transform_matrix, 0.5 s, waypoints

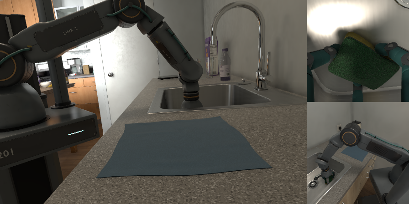R 268 546 765, 0 0 -100, 100 8 0, 59, tips 0 -36 147, 33 20 147, -33 19 147. Camera 772 -52 1083, -76 61 -21, 64 76 -9
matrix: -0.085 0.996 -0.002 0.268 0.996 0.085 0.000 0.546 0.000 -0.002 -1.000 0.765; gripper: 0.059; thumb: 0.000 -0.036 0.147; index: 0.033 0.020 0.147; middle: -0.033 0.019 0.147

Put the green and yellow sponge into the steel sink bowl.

matrix: -0.085 0.996 -0.002 0.268 0.996 0.085 0.000 0.546 0.001 -0.002 -1.000 0.751; gripper: 0.044; thumb: 0.000 -0.033 0.146; index: 0.029 0.017 0.146; middle: -0.029 0.017 0.146
